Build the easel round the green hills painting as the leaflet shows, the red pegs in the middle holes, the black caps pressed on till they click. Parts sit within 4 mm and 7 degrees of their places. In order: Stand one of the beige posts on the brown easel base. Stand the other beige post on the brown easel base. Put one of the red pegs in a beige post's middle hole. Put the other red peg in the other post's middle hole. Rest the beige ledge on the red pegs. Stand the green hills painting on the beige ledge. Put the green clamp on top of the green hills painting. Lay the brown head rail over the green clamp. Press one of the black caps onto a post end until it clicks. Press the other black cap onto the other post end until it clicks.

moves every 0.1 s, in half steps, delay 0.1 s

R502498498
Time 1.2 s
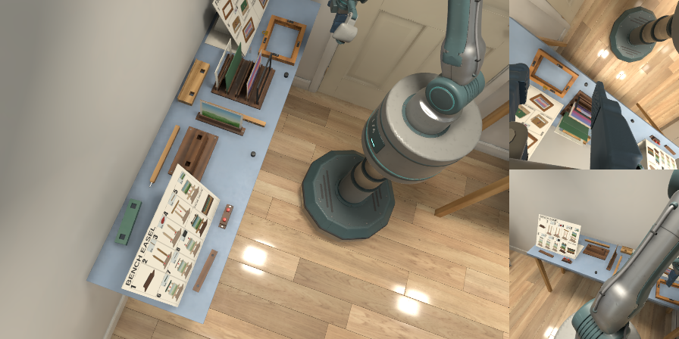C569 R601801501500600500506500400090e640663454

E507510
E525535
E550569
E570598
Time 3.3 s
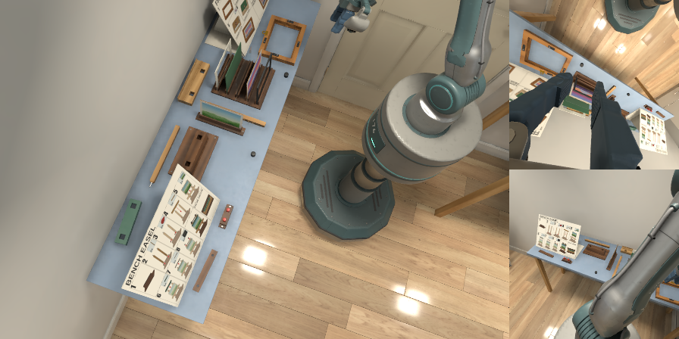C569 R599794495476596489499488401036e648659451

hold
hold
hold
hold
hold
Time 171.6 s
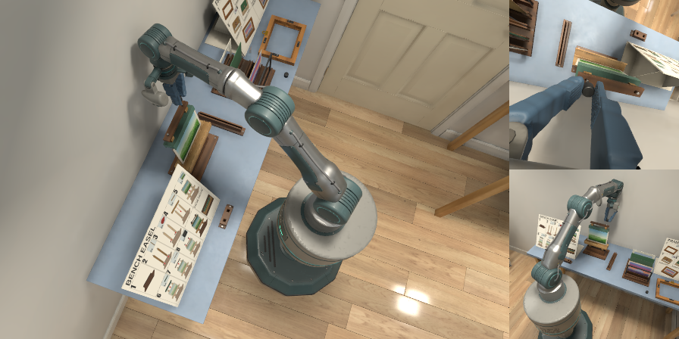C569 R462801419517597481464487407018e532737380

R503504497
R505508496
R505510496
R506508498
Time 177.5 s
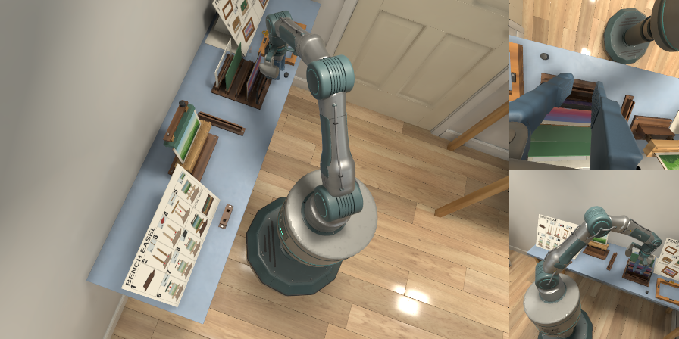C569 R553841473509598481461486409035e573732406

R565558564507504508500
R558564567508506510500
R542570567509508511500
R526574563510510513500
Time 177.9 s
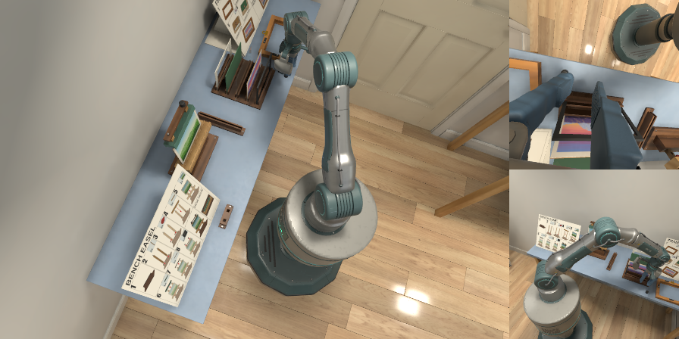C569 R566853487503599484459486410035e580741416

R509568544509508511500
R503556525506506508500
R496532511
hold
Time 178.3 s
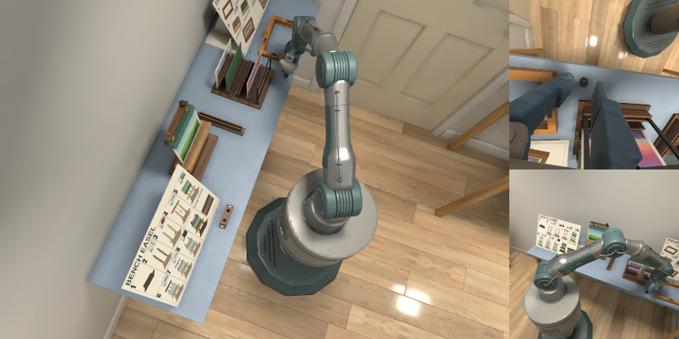C569 R570867496495599488455487412035e583751424

hold
hold
hold
hold
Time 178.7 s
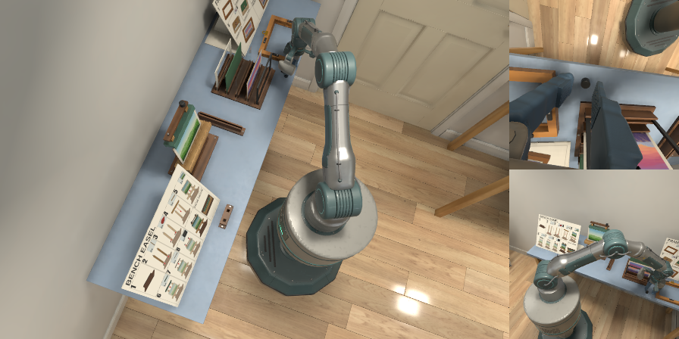C569 R569869497495599489454488412035e583752425

hold
R500496496
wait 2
R500498500
hold
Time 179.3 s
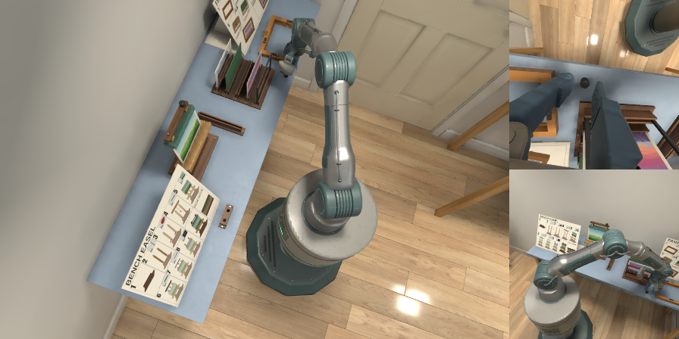C569 R569868497495599489454488412035e583752425

hold
R496518500
R489538501
R489548501
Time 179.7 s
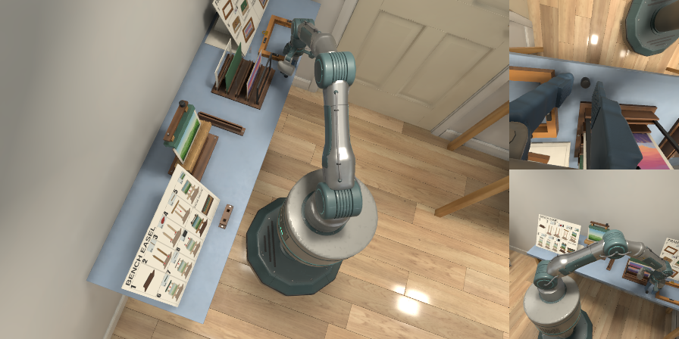C569 R568871497495599489454488412035e583753425

R494538501503498501491
R500526500
R503516501502500499490
R504508503
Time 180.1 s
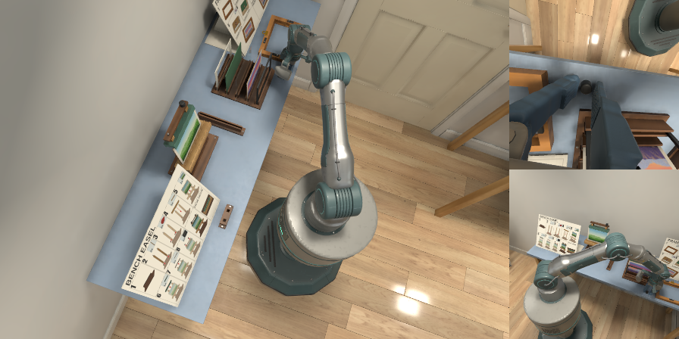C569 R567879498495599489455488411024e581758428

R503506501500500500500
hold
hold
hold
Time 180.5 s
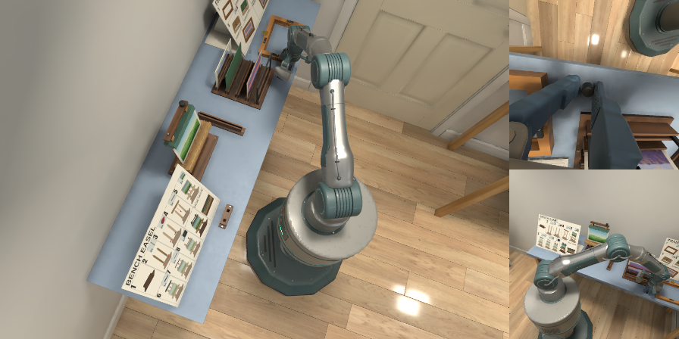C569 R567880498495599489455488411024e581759429

R502496499500500500485
hold
hold
R501498497
hold
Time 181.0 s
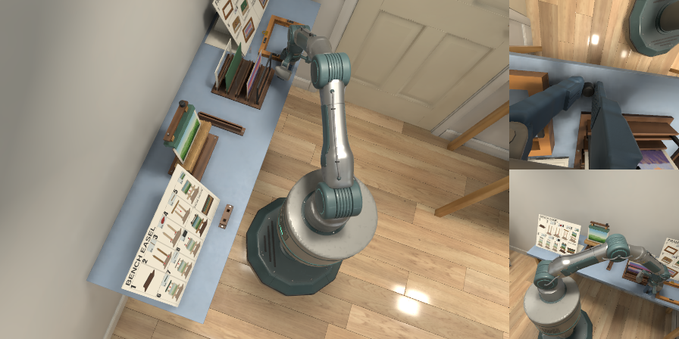C569 R567880498495599489455488411018e581759429

hold
R501482497
R502462495
R502440481
R501430466
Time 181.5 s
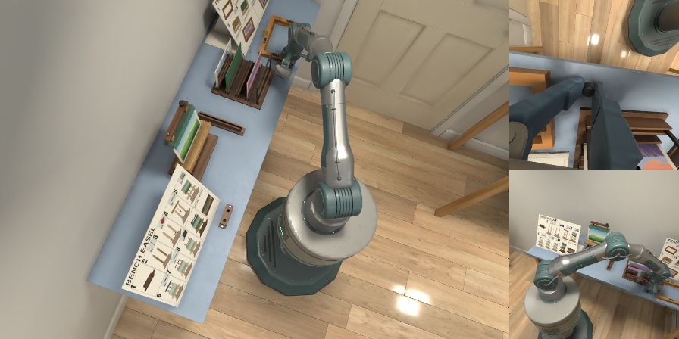C569 R567876498495599489455488411018e582757428

R494422445
R488420428497500499500
R477424415495498498500
R466428412
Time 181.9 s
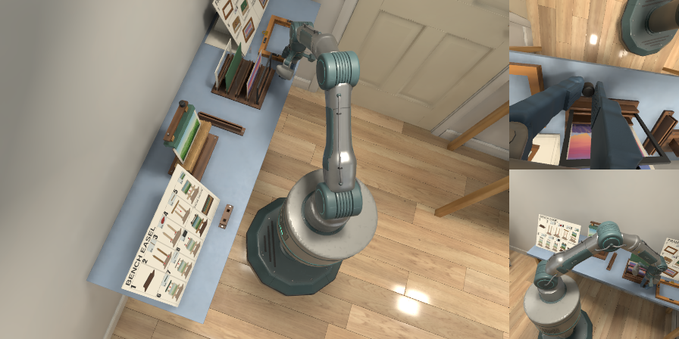C569 R565859484495599489455488411018e581739415

R456434412495498498500
R448438414495498498500
R441442417495498498500
R436446420495498498500
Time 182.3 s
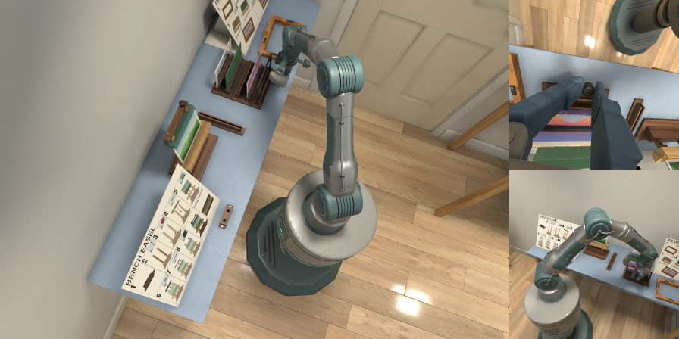C569 R556848469497599487456487411018e578729404

R431446422495496498500
R428448424495496498500
R424448428495496498500
R423450428494498496500
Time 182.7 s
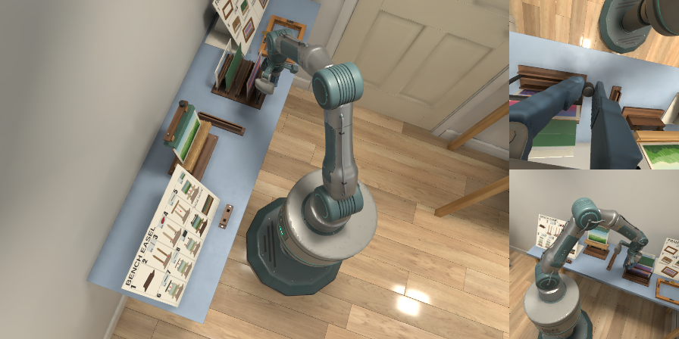C569 R542838454499599485458486411018e574721392

R421450428494498496500
R420450431496498495500
R421450430497496497500
R419450431497496497500
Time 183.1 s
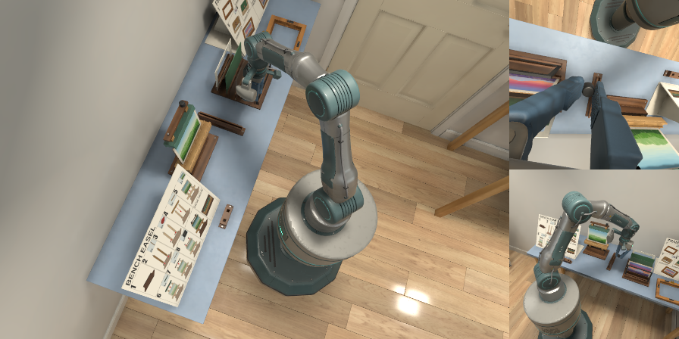C569 R527828440503598482459485410018e569717382

R418450433497498497500
R418450435496498495500
R419452437496498495500
R417452437497496497500
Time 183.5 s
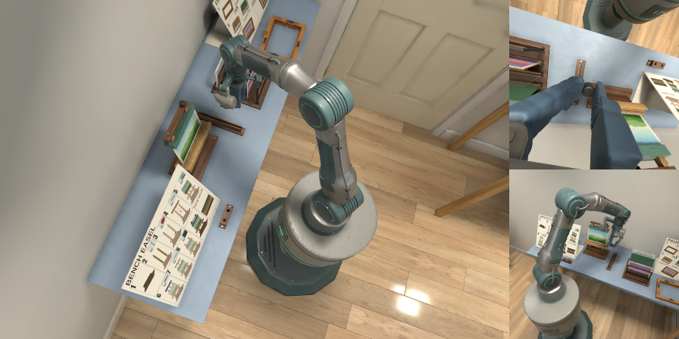C569 R510819427507598481460485410018e564716375

R416452438498496496500
R415452440498498496500
R412454442499498496500
R411454445499498496500
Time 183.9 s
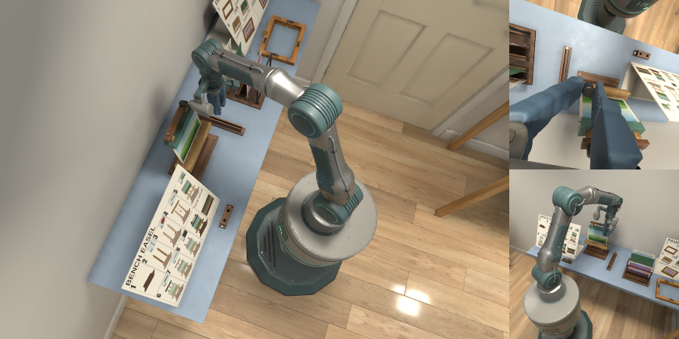C569 R493809415511597480461486409018e557716371

R410456445499498496500
R410460445499498496500
R408464443499498498500
R408468443499498498500
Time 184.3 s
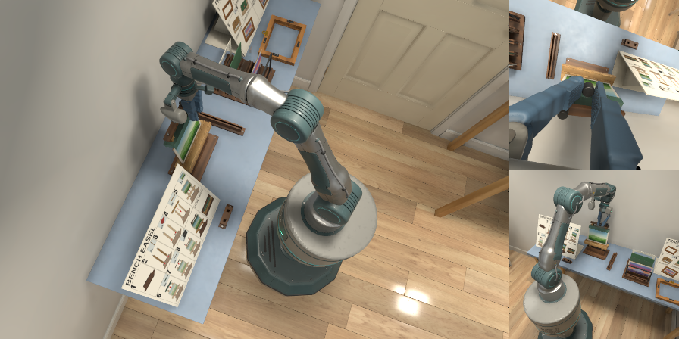C569 R474801405515597480462487408018e547721369

R410476442499498498500
R417488443501498497500
R437508451501498497500
R459522464
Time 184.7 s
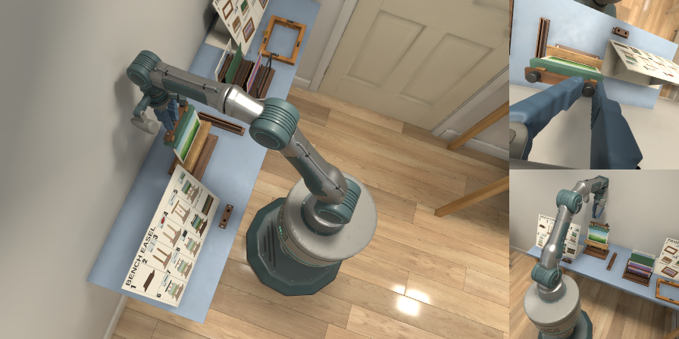C569 R456798394517597482463489408018e533729367

R482518481
hold
R504498499
hold
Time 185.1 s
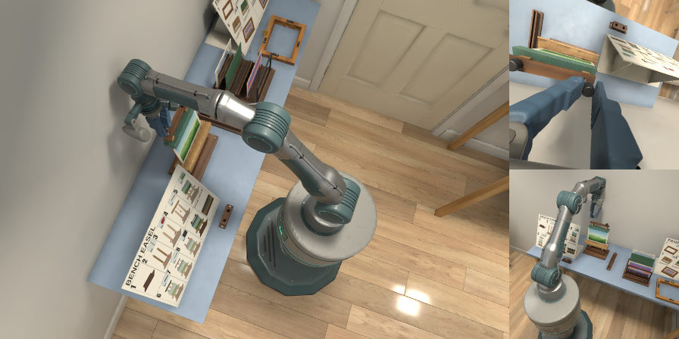C569 R452801390518597481464489408018e529732366

hold
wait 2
R504502499
R504506499
R506510500
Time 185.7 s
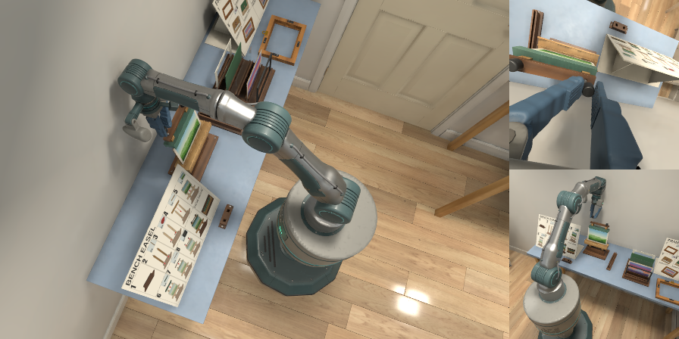C569 R452801390517597481464489408018e529732366

R506510500
R506508500498498501500
R506508498
R506510498
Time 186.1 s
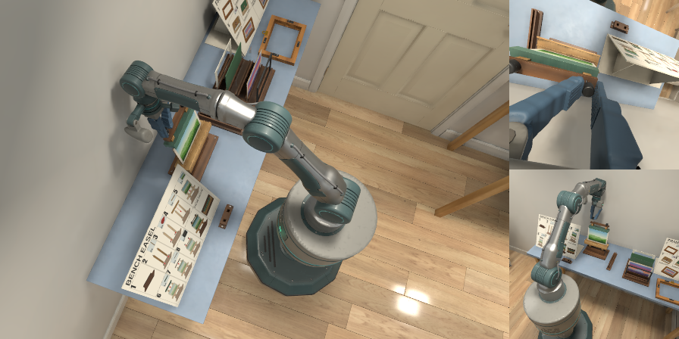C569 R453804391517597481464488407018e529732366

R506510498
R506508498
R506506498
R503506497
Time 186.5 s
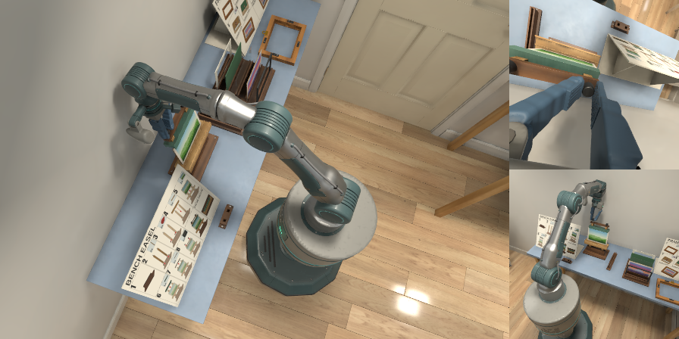C569 R454806391517597481464488407018e529732366

R503508497
R505508496
R505512496
R505508496
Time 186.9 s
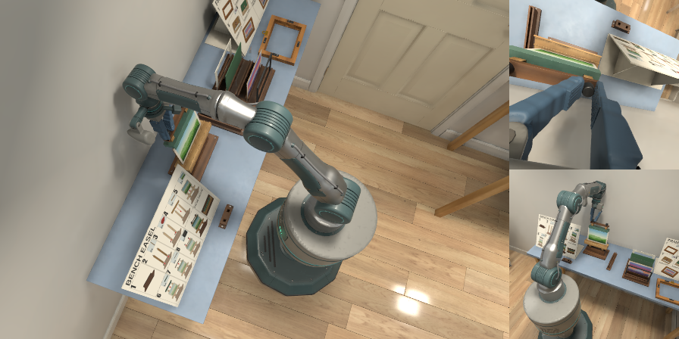C569 R454808391517597481464488407018e530732366

R504506499
R506508498
R506512498
R505514496
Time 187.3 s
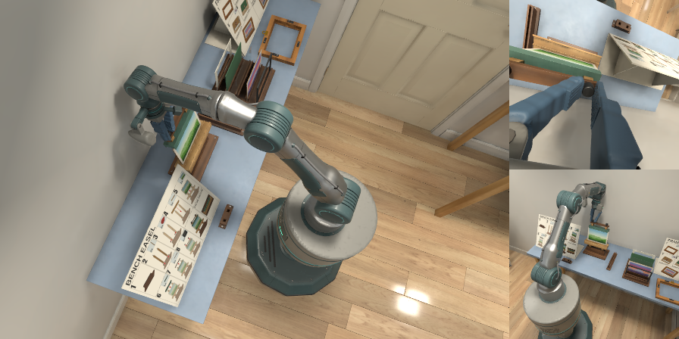C569 R454809391517597481465488407018e530732366

R501498497
hold
hold
hold
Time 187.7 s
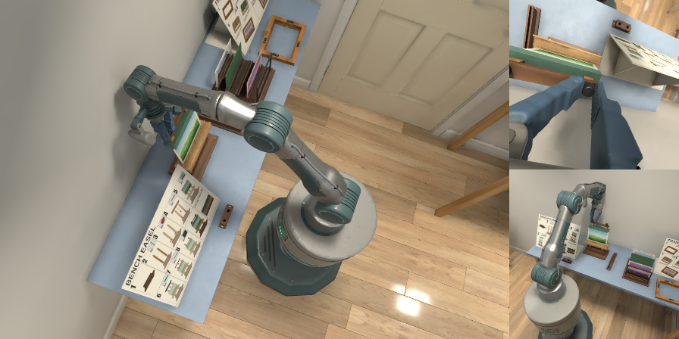C569 R454809391518597481464488407018e530732366

hold
hold
R501496497
R501496497499500498514
hold
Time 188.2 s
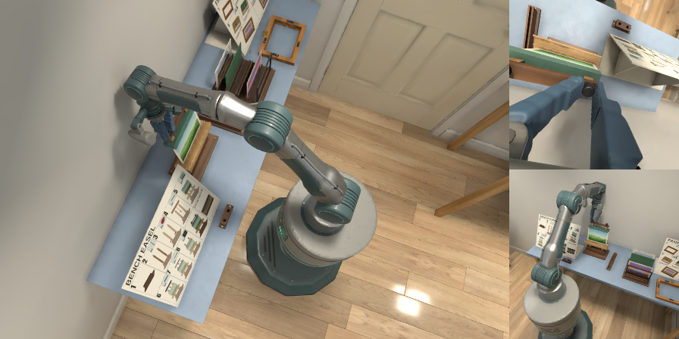C569 R454809391518596481464488407018e529732366

hold
R503500497
hold
R502496495
R502496495
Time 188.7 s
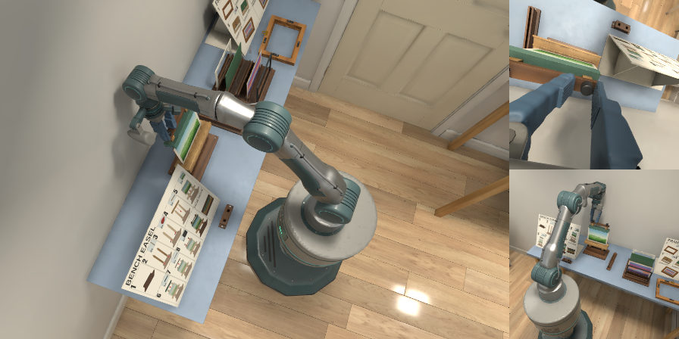C569 R454809390518596480464488407032e529732366

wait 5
R503496497
hold
hold
hold
R500484500
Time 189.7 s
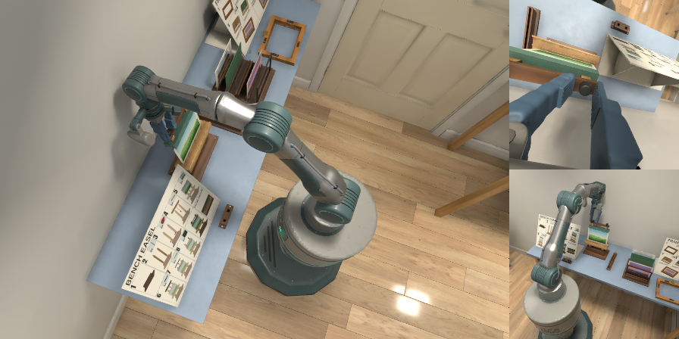C569 R454809390518596480464488407032e529732366

R499470504
R501456508501502502500
R510452509503502503500
R537466515509500507500
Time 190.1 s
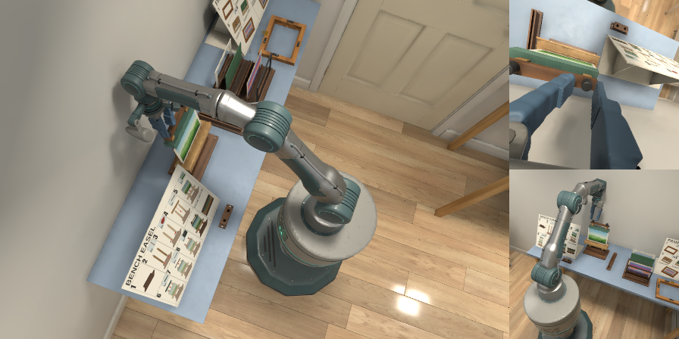C569 R454803391517597481464488408032e529732366

R560486525512500510500
R539490550512500510500
R491488569509500507500
R450516561512500509500
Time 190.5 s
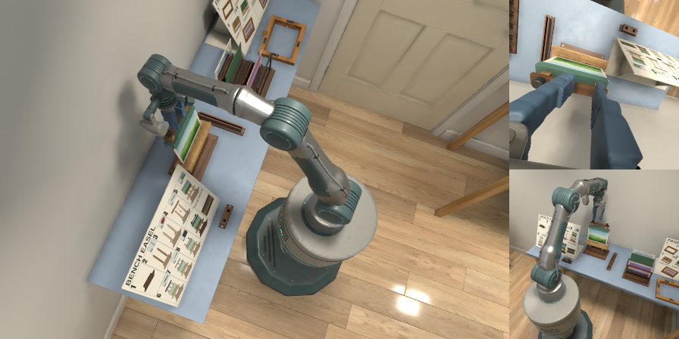C569 R461799399511599488465492407032e539724365

R441550536515500512500
R456562508516498513500
R476558494512498510500
R493550492509498507500
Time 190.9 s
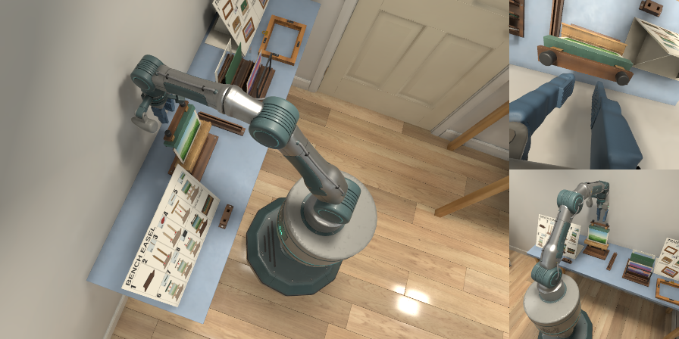C569 R451808405505600496466498406032e533729368

R502538493
R508518493
R512502492
R514494493
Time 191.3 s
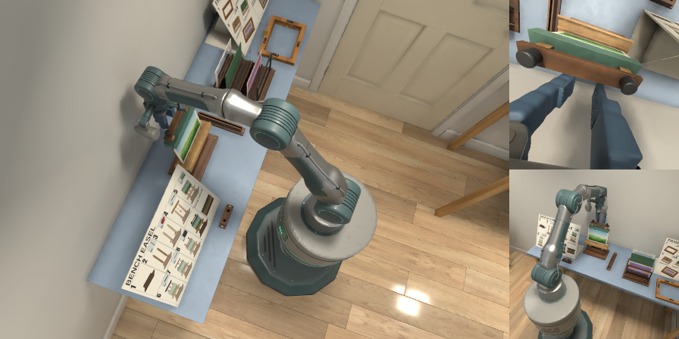C569 R451815404502600499466500406032e534728366

R514494493
R511494494
R509496495
R505498496
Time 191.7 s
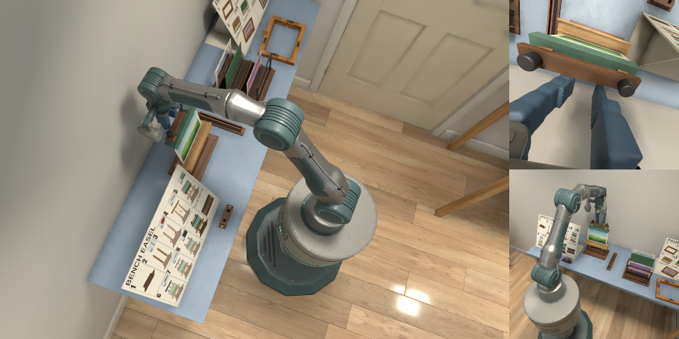C569 R453814404502600499466500406032e536727366

R502498499
R498498501
R496498501
R494500500
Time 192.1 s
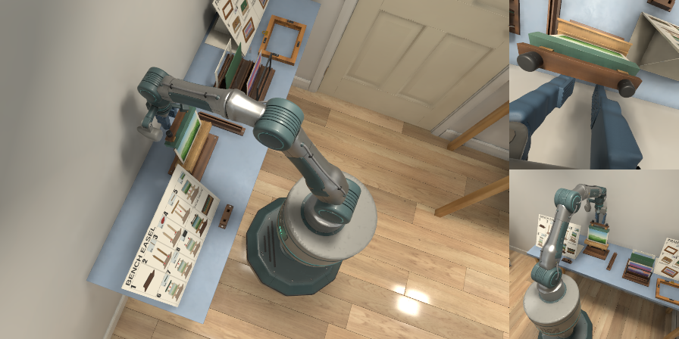C569 R453815404502600499466500406032e536727366

R494496500
R492480501
R492460503
R500440500
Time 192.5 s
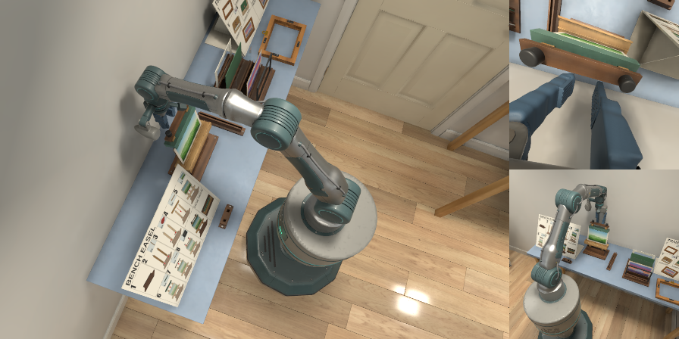C569 R451813404502600499466500406032e534728366

R513428495
R541426483
R565434475
R582444468
